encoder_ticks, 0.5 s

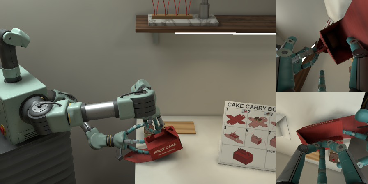R joints 102 41 -114 101 -130 88 108, 567 -270 142, 27 -18 -95, -29 92 -26, 1, tips 0 -7 146, 8 2 144, -10 6 146. L joints 52 0 -106 79 -47 -60 138, 517 -235 91, 70 -71 13, 9 -8 -99, 142, tips 0 80 147, 71 -41 147, -71 -41 146. Torso joints 436. Base. Camera -366 -1282 1102, 55 68 -48, 78 -63 0
3203,2510,753,3195,571,3052,3278,1,0,-7,146,8,2,144,-10,6,146,2645,2052,847,2943,1512,1365,3615,142,0,80,147,71,-41,147,-71,-41,146,436,0,0,2048

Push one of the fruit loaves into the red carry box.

3213,2511,736,3268,495,3070,3358,0,0,7,137,-10,-4,132,8,-7,132,2642,2051,847,2941,1511,1366,3620,142,0,86,145,71,-41,147,-71,-41,147,436,0,0,2048
